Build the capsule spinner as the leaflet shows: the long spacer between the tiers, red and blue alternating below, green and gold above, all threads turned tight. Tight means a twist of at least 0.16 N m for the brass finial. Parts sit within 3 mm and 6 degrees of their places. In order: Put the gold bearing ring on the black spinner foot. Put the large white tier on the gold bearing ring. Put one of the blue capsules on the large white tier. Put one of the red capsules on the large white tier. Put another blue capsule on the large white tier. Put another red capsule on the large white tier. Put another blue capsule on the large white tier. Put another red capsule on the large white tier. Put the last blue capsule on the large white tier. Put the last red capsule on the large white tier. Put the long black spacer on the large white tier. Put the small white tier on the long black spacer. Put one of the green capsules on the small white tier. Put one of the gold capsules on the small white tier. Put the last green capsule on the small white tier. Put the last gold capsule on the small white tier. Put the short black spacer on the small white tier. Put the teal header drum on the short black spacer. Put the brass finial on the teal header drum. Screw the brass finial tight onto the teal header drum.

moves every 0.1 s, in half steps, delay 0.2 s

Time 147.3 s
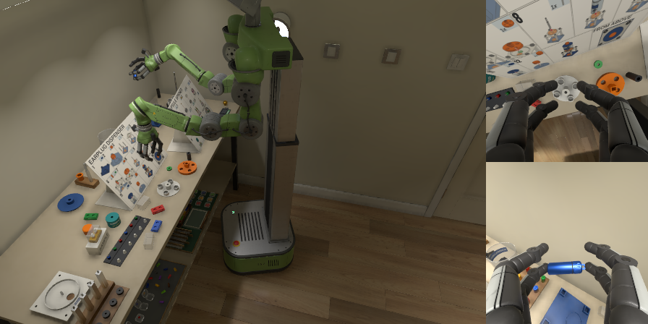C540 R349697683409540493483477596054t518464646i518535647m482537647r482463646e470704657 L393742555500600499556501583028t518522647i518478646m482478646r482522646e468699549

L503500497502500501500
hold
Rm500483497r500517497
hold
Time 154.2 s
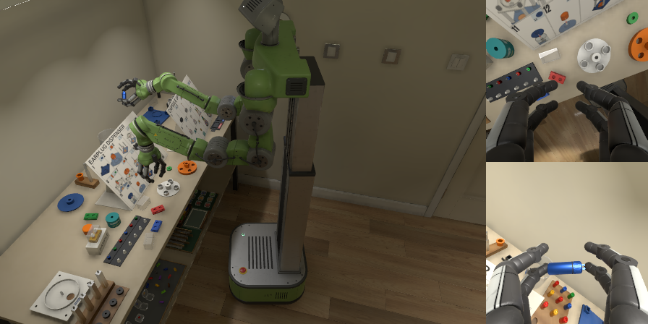C540 R355700613404528506490447584054t518464646i518535647m482536646r482464646e489710599 L403742518500600500565500576028t518522647i518478646m482478646r482522646e476699504

R549546410509496505500
R548548414512496503500
R548548422515496504500
R548552436523494508500
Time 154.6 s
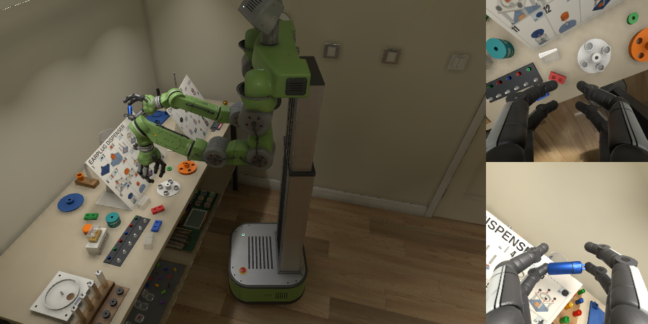C540 R365709594404525507490440580054t518464646i518535647m482536646r482464646e501716595 L403742518500600500565500576028t518522647i518478646m482478646r482522646e476699504

R547554450530492510500
R548558461534490511500m500472493
R547560465536490512500r500528493
R548560468536490512500
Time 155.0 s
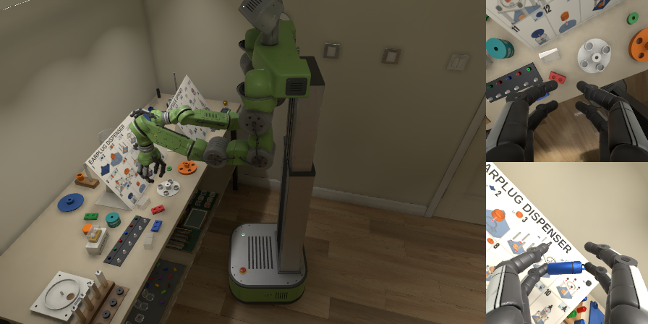C540 R375720582402519507490427567054t518464646i518535647m482536646r482464646e512721596 L403742518500600500565500576028t518522647i518478646m482478646r482522646e476699504

R546558467536490512500 L501498502
R546560469536490512500 L496496515
R546560469538490514500 L487492532
R548560469538490514500 L474486557
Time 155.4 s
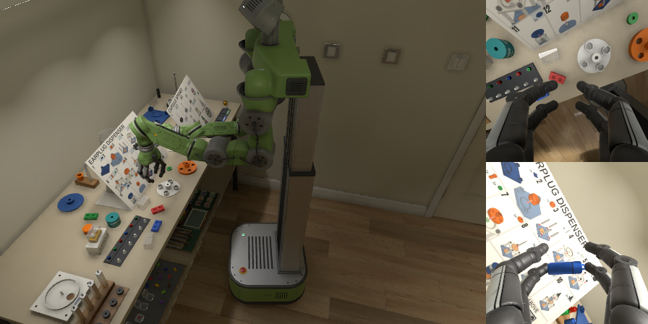C540 R384732575401510503493411546054t518464646i518535647m482536646r482464646e520727598 L403742519500600500565500576028t518522647i518478646m482478646r482522646e476699505

R545558471536490512500 L467484576
R545558473536490512500 L462480587
R542554474534490511500 L461480589
R535542476528492510500m500471493e507508506 L461478589e450470548
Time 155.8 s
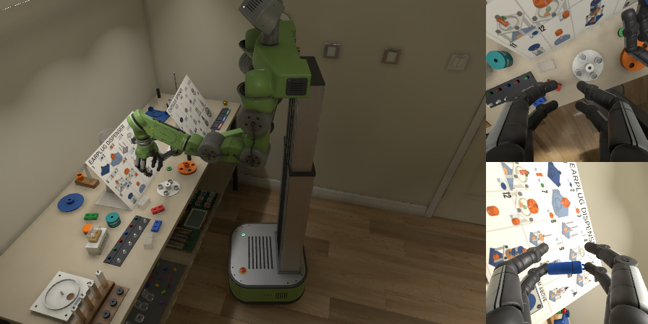C540 R394745568400501498499402521054t518464646i518535647m482536646r482464646e526733602 L397739531500600500565500576028t518522647i518478646m482478646r482522646e467694512

R525526484519494507500r500529493e505502505 L461478589e449470550
R515514492509496505500e501502502 L461478589
R507506496504498501500e500502500 L466484588
Rm500471492e498500499 L476494587
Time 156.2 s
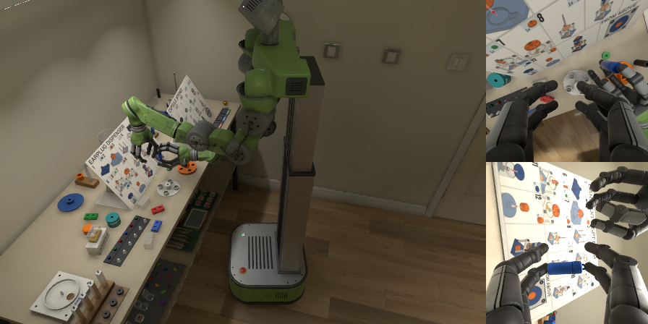C540 R400753564400496493504400503054t518464646i518535647m482536647r482464647e528734603 L388735550501600500565500576028t518522647i518478646m482478646r482522646e456686522

Rr500529492 L492508583
L510526577501498502500
L522536570
L523534552
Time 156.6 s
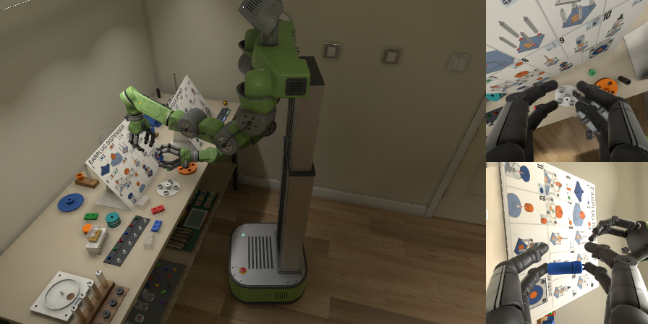C540 R400753564400496492504400502054t518464646i518535647m482536646r482464647e528734604 L384735568501600500565500576028t518522647i518478646m482478646r482522646e451681532

L516522531
Rr500530492 L510512515
Rm500470492 L505506505
hold
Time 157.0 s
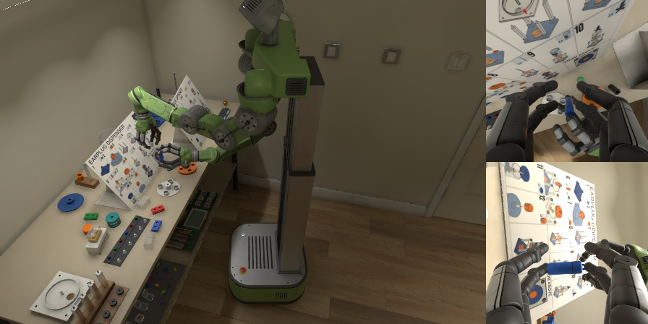C540 R400753564400496492504400503054t518464646i518535647m482536646r482464646e528734604 L387742578500600500564500576028t518522647i518478646m482478646r482522646e453682536

L502500499
hold
hold
hold
hold
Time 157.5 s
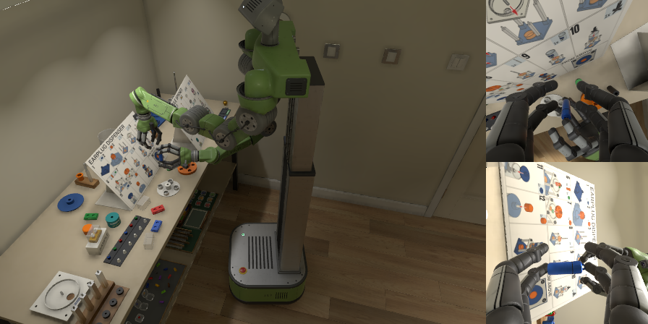C540 R400753564400496492504400503054t518464646i518535647m482536646r482464647e528734604 L388742578500600500565500576028t518522647i518478646m482478646r482522646e453682536

L503496497
hold
Rr500531492
hold
Rm500469492
hold
L505500495
L510504492
Rr500531491 L516508486
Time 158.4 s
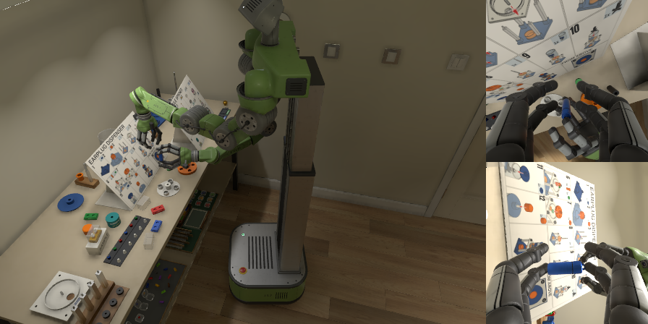C540 R400753564400496492504400502054t518464646i518535647m482536646r482464647e528734604 L388742578500600500565500576028t518522647i518478646m482478646r482522646e453683536

L522512481
L524516480
L522516479498502499500
L519510482
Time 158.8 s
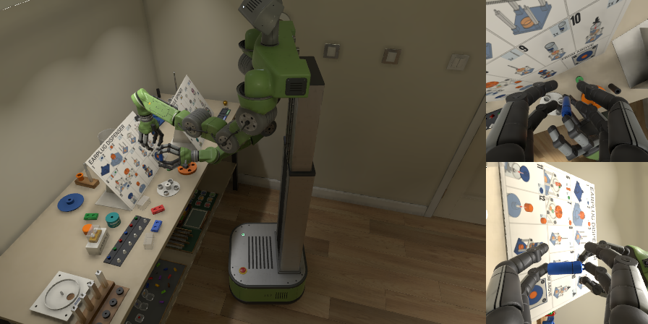C540 R400753564400496492504400502054t518464646i518535647m482536646r482464646e528734604 L391744575500600500564500576028t518522647i518478646m482478646r482522646e457687533

Rm500469491r500532491 L516506486
L513504489
L511504489
Rm500468491 L510504492
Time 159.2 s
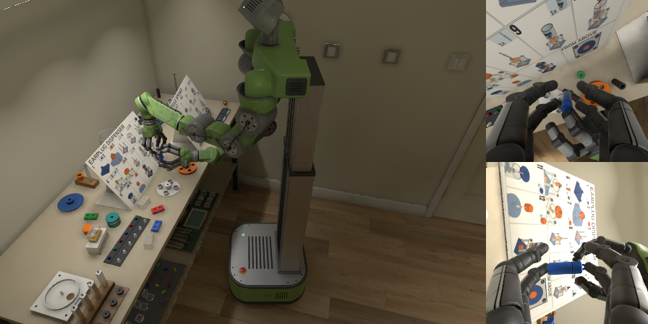C540 R400753564400496492504400502054t518464646i518535647m482536646r482464646e528734603 L394747572500600500565501576028t518522647i518478646m482478646r482522646e460690531

L507500496
hold
hold
hold
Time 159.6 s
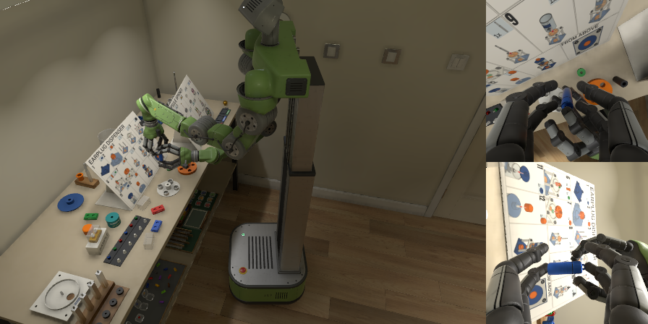C540 R400753564400496492504400502054t518464646i518535647m482536646r482464647e528734603 L396747571500600499565501576028t518522647i518478646m482478646r482522646e461691530

Lt500495500i500505500m500505500r500495500
hold
Lt500495500
Rr500533491 Lt500499500i500501500m500501500r500499500
Lt500493498i500510497m500510497r500490497
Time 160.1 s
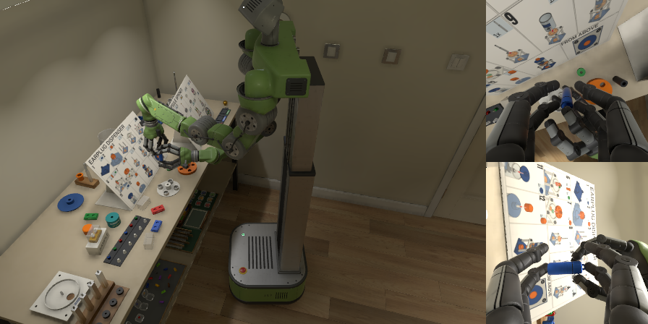C540 R400753564400496492504400502054t518464646i518535647m482536646r482464647e528734603 L396747571500600499565501576018t518517646i518482646m482482646r482518647e461691530

Lt500486495i500520492m500520492r500480492
Lt500483492i500525488m500525488r500475488
Rm500467491 Lt500490495i500515493m500521490r500479490
Rr500533490 Lt500508503i500489505m500499501r500500501
Lt500509503
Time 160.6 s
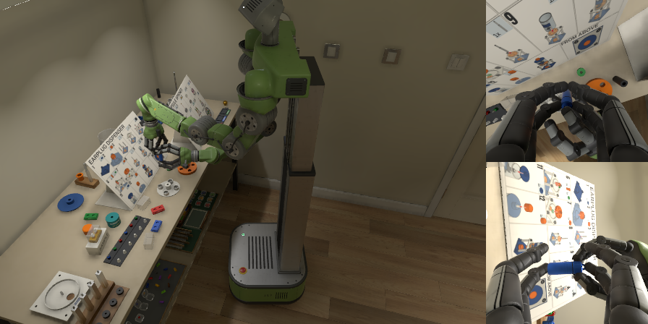C540 R400753564400496492504400502054t518464646i518535647m482536646r482464647e528734603 L396747571500600499565501576000t518507643i518496641m482485646r482515646e461691530

Lt500508503
Lm500501501
Rt500499500i500501500m500468491 Lt500500501r500498500
Rt500494500i500507500m500473493r500527493 Lr500497500
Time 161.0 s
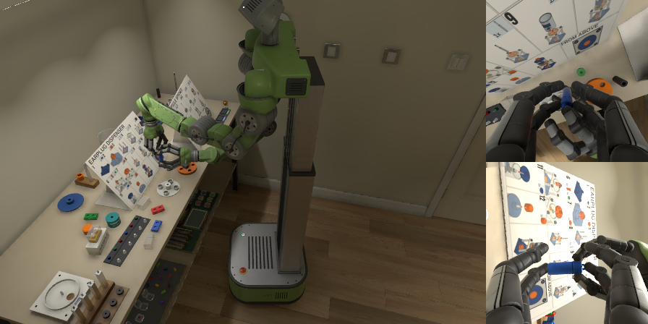C540 R400753564400496492504400502054t518464646i518535647m482536646r482464646e528734603 L396747571500600499565501576013t518515646i518486646m482483647r482517647e461691530

Rt500490500i500511500m500478495r500522495
Rt500491500m500480496r500520495 Lm500502499r500497499
Rm500482496r500518496 Lr500497499
Rm500484496r500517496 Lm500503499
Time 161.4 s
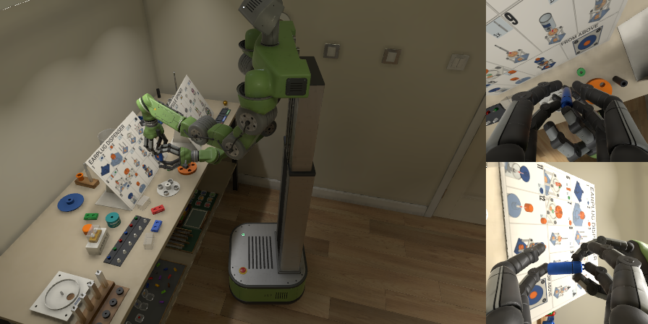C540 R400753564400496492504400503071t518456646i518544647m482536647r482463647e528734603 L396747571500600499565501576014t518515647i518485647m482483648r482517648e461691531

Rm500486497r500515497 Lm500503499r500496499
Rm500487498r500514497 Lm500503498
Rm500489498r500512498 Lr500496498
Rm500491499r500511498 Lm500503498
Rm500493499r500509499 Lm500504499r500496498
Rm500494499r500507499 Lm500504499
Rm500496499r500505499
Rm500497500r500504499 Lr500495499
Rm500499500r500502500 Lm500505499
Rm500501500r500501500
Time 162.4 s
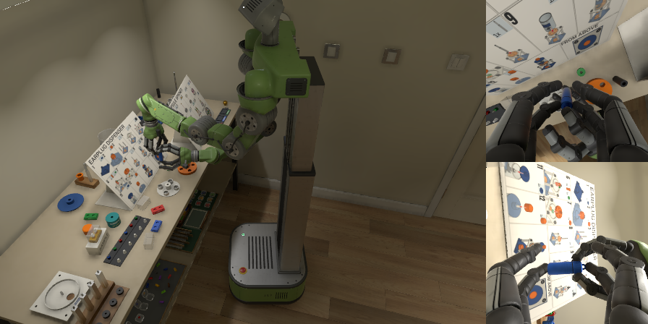C540 R400753564400496492504400502075t518454646i518546647m482538646r482463646e528734603 L396747571500600499565501576014t518515647i518485647m482484647r482516647e461691530

Rm500501500r500499500
Rm500503500r500498500 Lm500505498r500495498
Rm500503500r500496500
Rm500506500r500495500
Rr500494500 Lm500506498
Rm500504500 Lr500494498
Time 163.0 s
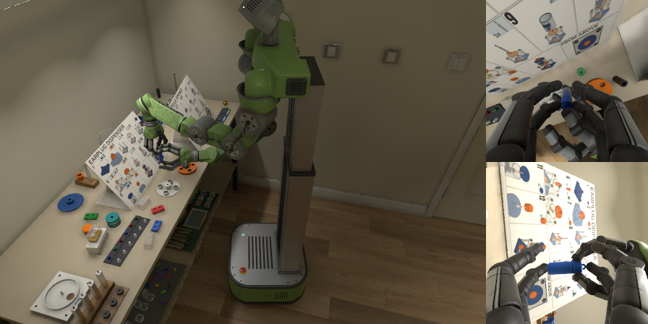C540 R400753564400496492504400502075t518454646i518546647m482541646r482460646e528734603 L396747571500600499565501576014t518515647i518485647m482484647r482516647e461691530

hold
hold
L498498501
L492498506
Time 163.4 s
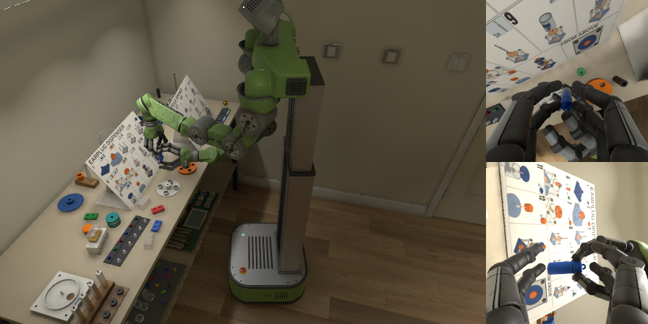C540 R400753564400496492504400502075t518454646i518546647m482545646r482455646e528734603 L396747571500600499565501576014t518515647i518485647m482484647r482516647e461691530

L484494514m500507498
L476488520
L470478525
L468470520
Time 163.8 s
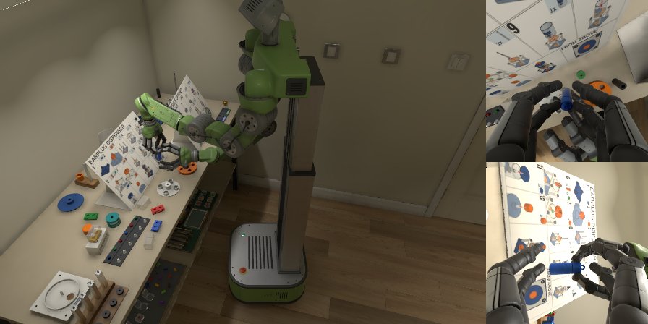C540 R400753564400496492504400502075t518454646i518546647m482545646r482455646e528734603 L392746574500600499565500576014t518515647i518485647m482484647r482516647e457688533

L469462500502502501500r500493498
L473460470502506501500
L480460437502510501500e490498468
L486464413500512500500e499512456
